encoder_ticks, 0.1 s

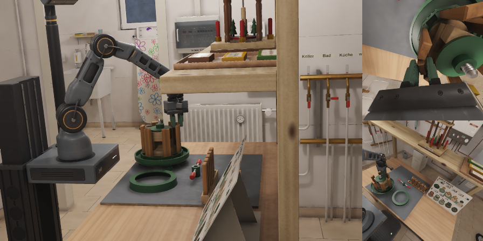R joints -31 23 104 0 53 91, 441 232 182, 0 -1 -100, -86 -51 0, 21. Torso joints 585. Base. Camera 875 -1728 657, -20 95 -22, 98 19 -6
1690,2310,3229,2042,2654,3087,21,585,0,0,2048

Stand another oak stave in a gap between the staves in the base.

1692,2288,3220,2038,2682,3094,21,585,0,0,2048
